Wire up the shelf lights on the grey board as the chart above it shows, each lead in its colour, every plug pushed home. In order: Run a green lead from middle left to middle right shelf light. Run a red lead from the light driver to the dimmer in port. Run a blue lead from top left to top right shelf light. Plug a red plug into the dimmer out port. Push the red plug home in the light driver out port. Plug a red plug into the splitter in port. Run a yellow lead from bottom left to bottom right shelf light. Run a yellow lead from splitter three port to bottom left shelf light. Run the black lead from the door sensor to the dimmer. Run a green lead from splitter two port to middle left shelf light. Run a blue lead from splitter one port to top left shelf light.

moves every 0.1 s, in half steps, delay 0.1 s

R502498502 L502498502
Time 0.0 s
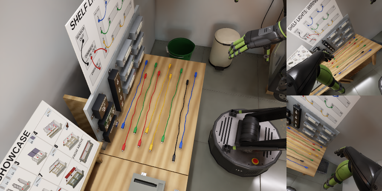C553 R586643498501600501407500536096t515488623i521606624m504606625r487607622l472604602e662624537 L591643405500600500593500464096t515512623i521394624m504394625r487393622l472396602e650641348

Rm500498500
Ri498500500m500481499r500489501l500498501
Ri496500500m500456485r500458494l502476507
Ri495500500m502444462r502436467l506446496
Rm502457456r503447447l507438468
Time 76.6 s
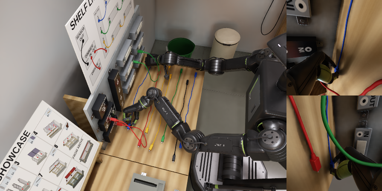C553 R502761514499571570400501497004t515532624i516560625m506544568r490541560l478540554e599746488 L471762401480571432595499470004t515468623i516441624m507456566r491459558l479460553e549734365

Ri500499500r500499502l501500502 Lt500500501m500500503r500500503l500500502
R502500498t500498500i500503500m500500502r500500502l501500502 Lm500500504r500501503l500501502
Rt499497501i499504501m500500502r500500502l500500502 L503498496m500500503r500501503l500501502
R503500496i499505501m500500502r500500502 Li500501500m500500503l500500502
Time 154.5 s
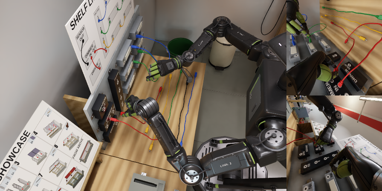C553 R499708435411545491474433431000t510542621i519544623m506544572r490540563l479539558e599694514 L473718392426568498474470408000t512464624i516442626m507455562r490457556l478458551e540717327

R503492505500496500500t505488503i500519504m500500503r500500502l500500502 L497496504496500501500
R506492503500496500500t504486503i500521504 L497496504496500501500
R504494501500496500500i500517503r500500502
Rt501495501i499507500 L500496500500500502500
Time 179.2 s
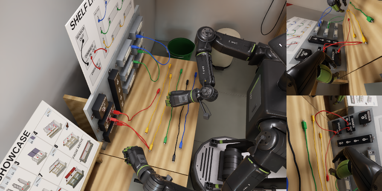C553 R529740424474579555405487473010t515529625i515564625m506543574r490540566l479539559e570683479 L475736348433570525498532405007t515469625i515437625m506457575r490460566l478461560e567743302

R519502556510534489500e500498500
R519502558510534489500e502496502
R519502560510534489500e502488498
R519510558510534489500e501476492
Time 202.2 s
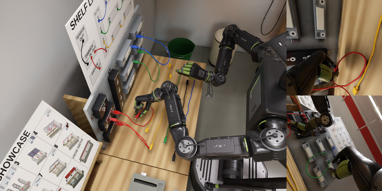C553 R541732464412520543462415464008t515530625i515563626m506544574r490540566l478539560e618716519 L487748411458573446577497437001t515464624i516442626m507455562r490457556l478458551e539719346

R491504468509494497500 L522478503503534496500t503474489i504527488
R488506474512488490500 L510484500502534498500t504471487i506529486
R487506478513482484500 L500488498504534501500t502478491i504523490
R485506479511478482500 L496490497504534499500t502483494i503518493
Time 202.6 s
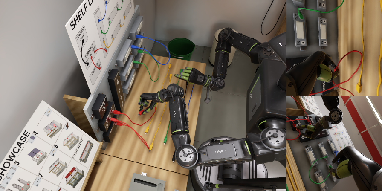C553 R538734458410521539462419455008t515530625i515563626m506544574r490540566l478539560e615714519 L490744412447574460558497418000t516464624i516442626m507455562r489457556l478458551e539718336

R485506481511478480500 L496490497504536499500
R485504481511478480500 L494490497504536501500
R485504479511478480500 L494490497504534501500i503518493
R485504479511478480500 L494490499504534501500t503479492i504521491
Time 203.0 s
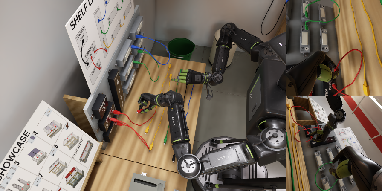C553 R534736453409532526459430442008t515530625i515563626m506544574r490540566l478539560e617707521 L489742413438575478534500406001t515464624i516442626m507455562r489457556l478458551e540717327

R485504481511480480500e497462506 L494490499504536501500t502483494i503518493
R485504481511480480500e493462503 L494490497504536501500t503479492i504521491
R483504479511478480500e492464501 L495490495504534501500t503476491i505524490
R485504481511480480500 L490492496504534501500t503473489i505527488
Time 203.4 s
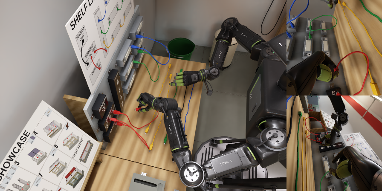C553 R531738449411544515459442429008t515530625i515563626m506544574r490540566l478539560e616700522 L487740414434575497507503400001t515464624i516442626m507455562r489457556l478458551e541714319

R487506482511484480500 L486494500504534501500t504470487i506529486
R488506484509490481500 L475496502505532505500t504468485i507533483
R492504489509496483500 L467496505507530507500
R495504491508498487500 L471498503505524505500t504469485
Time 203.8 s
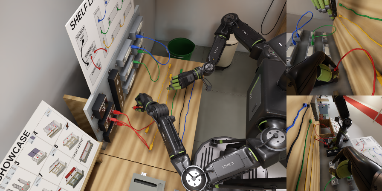C553 R528740445417555510459454421008t515530625i515563626m506544574r490540566l478539560e612693521 L482739415434573516483506402000t515463624i516442626m507455562r489457556l478458551e541712317

R499502494505500493500 L479498503503514505500t503475490i505526488
R500500498501502496500 L491498503502506502500t502484494i503518493r500500499
Lt502485495i503516494
R502498500500500500500
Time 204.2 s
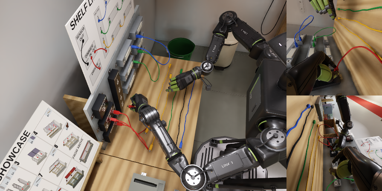C553 R527741444421560512457459420008t515530625i515563626m506544574r490540566l478539560e610691520 L478739416434571524474508404000t515464624i516442626m507455562r490457556l478458550e540713318

hold
L500498498
R502498498 L496498499
L493496503500502500500
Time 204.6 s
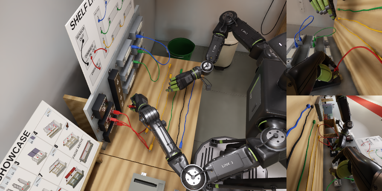C553 R527741445421559512457459420008t515530625i515563626m506544574r490540566l478539560e610691520 L478739416434571524474508404001t516464624i516442626m507455562r490457555l478458550e540713319

L487496504
L483496505
L485496506
L487498504
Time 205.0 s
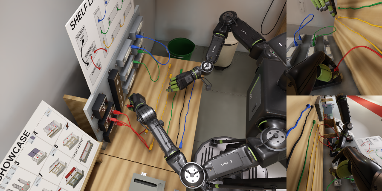C553 R527741444421559512457459420008t515530625i515563626m506544574r490540566l478539560e610691520 L474739417434571525473508404001t516464624i516442626m507455562r490457555l478458550e539712322

L489498502
L492496501
L494496501500502500500
L494498499500504500500
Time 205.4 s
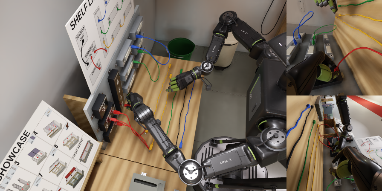C553 R527741444421559512457459420008t515530625i515563626m506544574r490540566l478539560e610691520 L472739417434571525473508404001t516464624i516442626m507455562r490457555l478458550e539712324

L492496499500504500500
L492498499502504500500t502481493i503519492r500500501
L492498499502504502500t502478491i504523490
L492498499t502475489i504525488
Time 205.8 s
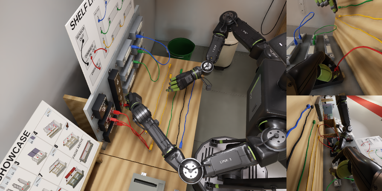C553 R527741444420559512457459420008t515530625i515563626m506544574r490540566l478539560e610691520 L471738417435571528469509405001t517464624i517442626m507455562r490457556l478458550e539713325

L494498499500502500500t502472487i505528486
Lt502470486i507531485
Lt502469485i507532483
hold
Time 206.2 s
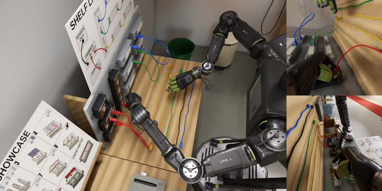C553 R527741445421559512457459420008t515530625i515563626m506544574r490540566l478539560e610691520 L471738418436571529468509406000t518463624i516442626m507455562r490457556l478458550e539713325

Lt501469485i507533483
L494500497500502502500
L492500497500506502500
L490500496500508502500
L486500498500506502500
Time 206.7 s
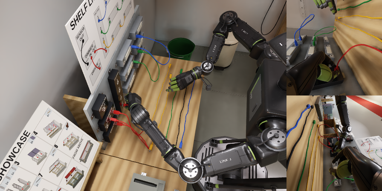C553 R527741444421559512457459420008t515530625i515563626m506544574r490540566l478539560e610691520 L470738418436571530465509407000t518463624i516442626m507455562r490457556l478458550e539713326

L484500499
L484498499
L482498499
L482500499t499470485
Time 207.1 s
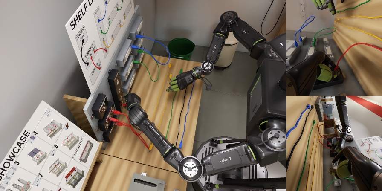C553 R528741444420559512457459420008t515530625i515563626m506544574r490540566l478539560e610691520 L469738418437571532462508408000t518463624i516442626m507455562r490457556l478458550e538713328

hold
hold
hold
L492498497
L496500497
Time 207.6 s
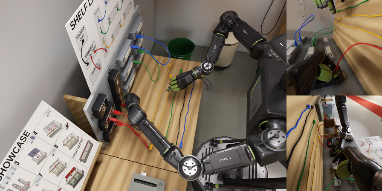C553 R528741444420559512457459420008t515530625i515563626m506544574r490540566l478539560e610691520 L469739418437571532462508408000t518463624i516442626m507455562r490457556l478458550e538713328

L502500498t498471486i507534482e499496494
L506502499t498477490i505526488e501498492
L504502499500500500500t500492497i502509497e501498496
Lt502501500i500499500
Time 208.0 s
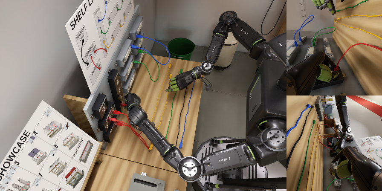C553 R527741445421560512457459420008t515530625i515563626m506544574r490540566l478539560e610691520 L469739418437571532463508408000t516463624i516442626m507455562r490457556l478458550e538713326

Lt502503500i500497500
Lt501505500i499496500
Lt499510500i499490499m500501505r500502503l501501504
Lt498508500i499492499m500501504r500503504l500501503
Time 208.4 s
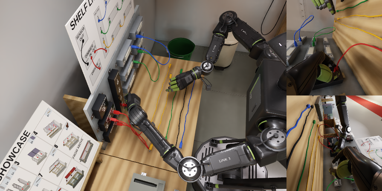C553 R527741445421559512457459420008t515530625i515563626m506544574r490540566l478539560e610691520 L469739418437571532463508408006t518467624i515438626m507455562r490457556l478458551e538713326

Lt498505500i500495499m500501508r500501505l501502506
Li500500499m500500503r500501503l500501502
L502496498t499500500i500501500r500500502l501502503
Lm500500502r500500502l501501503
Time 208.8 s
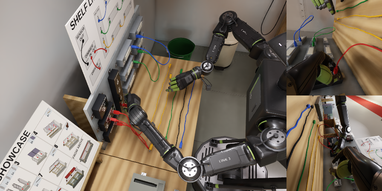C553 R527741444421559512457459420008t515530625i515563626m506544574r490540566l478539560e610691520 L470739418437571532463508408015t516474624i515432625m507456569r490460562l478461556e538713326

L509492497r500500502
L515488494i500501500r500500502
L526480490m500500502r500500502l500500501
R500496498500502500500t501498500i500502500 L537472486500498500500t499496500i500505500m499500504r500500502l500500501
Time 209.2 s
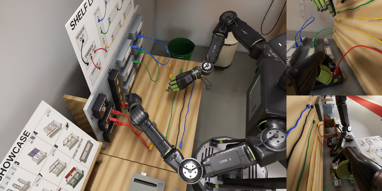C553 R527741445421559512457459420008t515530625i515563626m506544574r490540566l478539560e610691520 L473737417437571532463508408014t516474624i515432625m507457571r490460564l479461559e539712323

R499494496500510502500 L546466481496492499500r500500502
R495492493497518506500t500499500 L554464476490486496500
R489492490497524508500e457510477 L563464472487478494500t500497500i500504499m500499500
R485490490495530507500e444510469 L570462471485472494500t501488497i502513496m500500498r500500498l500499498
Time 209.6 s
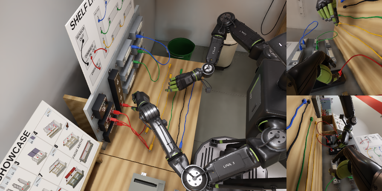C553 R526740444421557521449456426010t515529625i515564626m506544574r490540566l478539560e604692517 L484730412436574521473503404008t515470624i515437625m506457574r490460566l479461559e540706314

R486488488495534507500e439518462 L572462469485470494500t501497499i501505499m500500499r500500499l500499500
R487488490496536510500e440522460 L572462469485470494500t501489496i502512496m500500498r500500498l500499498
R489490492496534510500e442524454 L570464471485470494500t500506502i499492502m500500501r500500501l500500501
R493490493495534507500e447524453 L565468472485470492500t499508502i498491502
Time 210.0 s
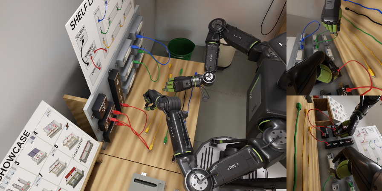C553 R522738442425554539435450443010t515529625i515564626m506544574r490540566l478539560e592696508 L500722404437578498494492400000t516461622i517447622m506457572r490460564l478460558e541698311

R502490498495534505500 L556482477489470492500m500500502r500500502
R512492504497534506500 L550492482493468493500i499495501
R519496509497536504500 L541504486497466495500
R526498514497536504500 L534510487501464496500
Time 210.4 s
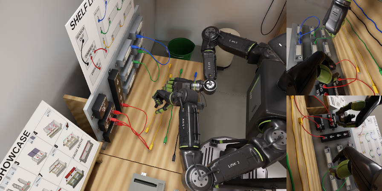C553 R524736444436553555424446464010t515529625i515564626m506544574r490540566l478539560e583702500 L511721399444580479518486403009t515471624i515436625m506456575r490460566l478461559e540694313

R528498515497534504500 L532512487501464496500
R527498510497532504500e494562475 L530514489500466498500
R520498501498522502500e526622480 L526510492500472498500
R517498509500520502500e556658479 L519506493500480498500
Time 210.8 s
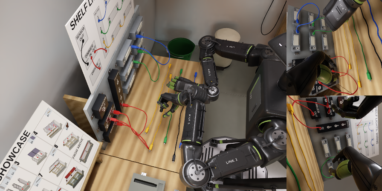C553 R530736446448554566419444482010t515529625i515564626m506544574r490540566l478539560e583718494 L517724396453581466541487410010t515471624i515436625m506456575r490460566l478461559e538694318

R517498521502520502500e555626474 L517506495500484498500
R517500519502520502500e537580471 L517506493500482498500
R518500515501520496500e532574463 L517512484498478500500
R521502518500522490500e538580449 L516518474495472503500
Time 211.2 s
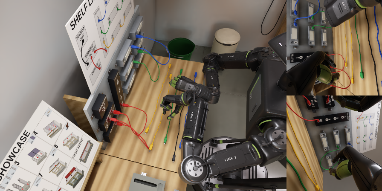C553 R534736450460555573417445496010t515529625i515564626m506544574r490540566l478539560e593741487 L521726393459582459554486417010t515471624i515436625m506456575r490460566l478461559e537694320

R523506524499520482500e540572450 L512520463493470507500e499484504
R522510526500516474500e536558451 L507522455492472511500e501466494
R522510528499512469500e531550448 L502524450490472511500e503462492
R522510528499512467500e528546442 L502524450490472511500e502464498
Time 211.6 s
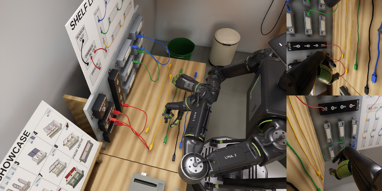C553 R539739456481561577408462507010t515529625i515564626m506544574r490540566l478539560e601754475 L523731383464576446572486432010t515471624i515436625m506456575r490460566l478461559e538689320

R520512527499512467500e525540435 L502524450490472513500e502466502
R520512526499512467500e521532432 L500524449490472513500e501468506
R522512528499512469500e516524436 L500526451490472511500e501470508
R520514529499512469500e514518439 L497528455492472511500e500472512
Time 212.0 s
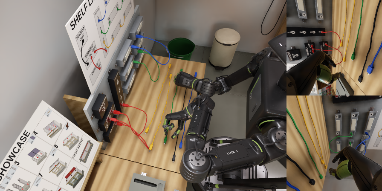C553 R544742462504564577402486517010t515529625i515564626m506544574r490540566l478539560e606762461 L523737371471569433586488450010t515471624i515436625m506456575r490460566l478461559e538682320

R512522538496510475500e515514458 L489536468496476512500e499480520
R505532547493506483500e518510491 L477544482500478510500e496486526
R492540560489504492500 L459554502507482509500e493498529
R479544566488502500500e523504536 L447558518511486508500e491520529
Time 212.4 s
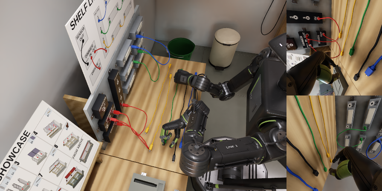C553 R545749472518567573403501523010t515529625i515564626m506544574r490540566l478539560e610764457 L517747367478567429594495466010t515471624i515436625m506456575r490460566l478461559e537679326

R463536557491500505500e508498536 L441546525509492506500e492528523
R453524543493500505500e490492523 L440530523508496503500e495522517
R457510526 L451514516
R470500511 L468502509502500502500
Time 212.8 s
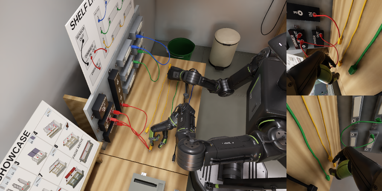C553 R535755482517571569403501523010t515529625i515564626m506544574r490540566l478539560e609763463 L504756371480570431596499471010t515471624i515436625m506456575r490460566l478461559e536684330

R486496502 L487498506
R496496499
hold
hold
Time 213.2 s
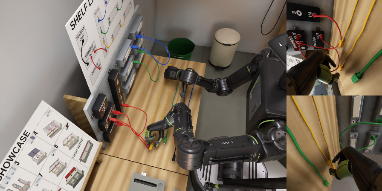C553 R533755482516571569403500523010t515529625i515564626m506544574r490540566l478539560e607762463 L502756372479570432596500471010t515471624i515436625m506456575r490460566l478461559e536684330

hold
hold
R502498502
R503498505 L502498502
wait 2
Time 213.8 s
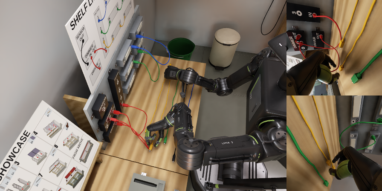C553 R533755482516571569403500523010t515529625i515564626m506544574r490540566l478539560e608762463 L502756372479570432596500471010t515471624i515436625m506456575r490460566l478461559e536684331

hold
R496500501500496500500 L498502500500502498500
R491504503498494500500 L496506499503502496500
R491508505498492500500 L494510499503502496500
R491512505498492500500 L496514499502504498500
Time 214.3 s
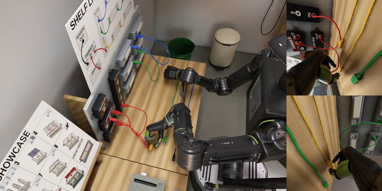C553 R532756483514571569402500520010t515529625i515564626m506544574r490540566l478539560e608762464 L502757372480571433595499470010t515471624i515436625m506456575r490460566l478461559e536685330

R495516503 L498516500
R500514500 L500516500
R502510500 L502512500
R502508500 L502506500
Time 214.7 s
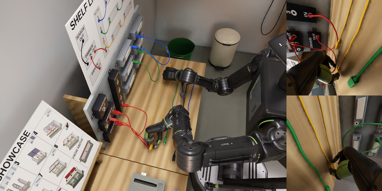C553 R531760483513572569401501517010t515529625i515564626m506544574r490540566l478539560e610763464 L501761372479572433595498469010t515471624i515436625m506456575r490460566l478461559e535687330

L502502500500500500500
hold
Rt500507500i500494500 Lt500495500i500504500
hold
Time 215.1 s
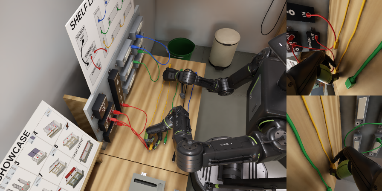C553 R531760483512572569401501517010t515529625i515564626m506544574r490540566l478539560e610763464 L501762372479572433595498469010t515471624i515436625m506456575r490460566l478461559e535687330

Ri501493500
Rt500506499i501492499 Lt501496500i501506500
Rt500501499 Lt500496500
Rt501512496i502485495m500500499r500500499l500500499 Lt500496500i501506500
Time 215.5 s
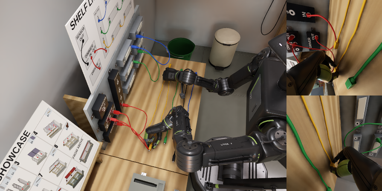C553 R530760483512572569401500517002t515536625i515561627m506544574r490540566l478539560e610763464 L501761372479572433595499469003t515466624i515439626m506456574r490460566l478461559e535687330

Rt503524490i505474489m500500497r500500497l501500497 Lt500499500i501504499
Rt505533484i507467482 Lt501488496i502516495m500500498r500500498l501500499
Ri506468483m500500497r500500497 Lt503476490i505526488m500500497r500500497l501500497
Rt504532485m500500497r500500497l501500497 Lt504469485i507533483
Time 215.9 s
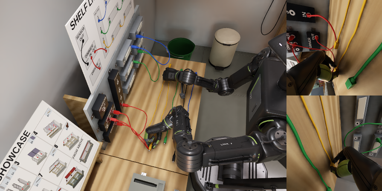C553 R530760483512572569401500517000t515537624i516558626m506544571r490540563l479539557e610763464 L501761372479572433595499469000t515464624i516441626m506456573r490460565l479461558e535687330

Rm500500497 Lm500500497r500500497
Ri506468483m500500497r500500497 Lt504470485i507532483m500500497r500500497l501499498
Rm500500497r500500497l500500498 Lm500500497l501499498
Lt504470486m500500497r500500497l500499498
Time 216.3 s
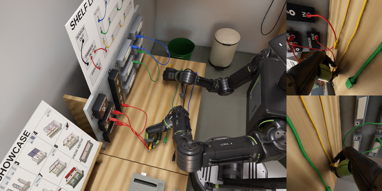C553 R530760483512572569401500517000t515537624i516558626m506544568r490540560l479539554e610763464 L501761372479572433595499469000t515463624i516442626m506456569r490460561l479460555e535687330

Rm500500497r500501497l500500498
Lm500500497r500499497l500500498
R507494497 L508492499
R511484494500502498500t505532485m500501497r499501499l500501499 L514480498m500500497r500499498l500499498
